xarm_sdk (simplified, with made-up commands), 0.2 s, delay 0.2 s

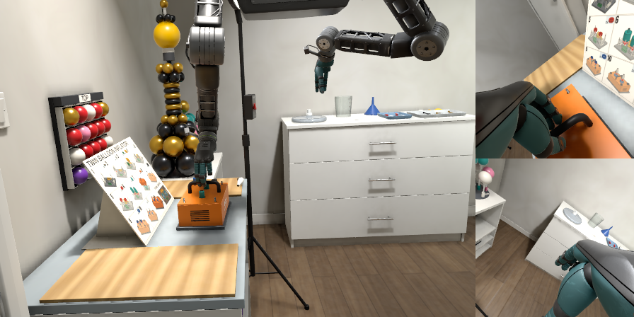R 370 -139 394, 0 0 -100, 100 -1 0, 96, tips 15 -12 123, 21 106 124, 4 106 125, -13 107 122. L -23 315 128, 0 0 -100, 100 -3 0, 19, tips 15 -30 124, 23 -64 125, 7 -64 124, -10 -42 57. Base. Camera -1239 100 476, 97 7 -22, 6 -100 -6
right.set_servo_cartesian([370.0, -139.1, 394.0, -180.0, 0.0, 89.5])
right.set_gripper_position(850)
right.move_thumb(14.9, -12.0, 123.1)
right.move_index(21.1, 105.6, 124.2)
right.move_middle(3.9, 106.3, 125.3)
right.move_ring(-12.5, 106.7, 121.6)
left.set_servo_cartesian([-23.4, 314.7, 127.9, -179.8, 0.0, 88.3])
left.set_gripper_position(171)
left.move_thumb(15.1, -29.5, 124.2)
left.move_index(23.1, -64.0, 124.6)
left.move_middle(6.9, -63.6, 124.3)
left.move_ring(-9.8, -42.4, 57.1)
base.move(0.0, 0.0, 0.0)

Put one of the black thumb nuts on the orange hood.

right.set_servo_cartesian([370.0, -139.0, 394.1, -180.0, 0.0, 89.5])
left.set_servo_cartesian([-13.6, 313.9, 159.3, -179.8, 0.0, 85.1])
left.set_gripper_position(319)
left.move_thumb(15.1, -21.8, 124.2)
left.move_index(24.1, -72.8, 125.7)
left.move_middle(6.7, -72.4, 125.5)
left.move_ring(-9.8, -41.0, 64.7)
base.move(-0.2, 0.0, 0.0)
